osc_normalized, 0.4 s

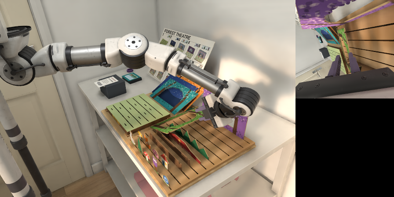R 755 -263 103, 0 79 -62, 0 -62 -79, 24. Base. Camera 275 -786 591, 39 77 -50, 86 -50 -9

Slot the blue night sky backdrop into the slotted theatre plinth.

[-0.031, -0.035, -0.068, 0.063, -0.002, 0.003, 0.56, 0.000, 0.000, 0.000]
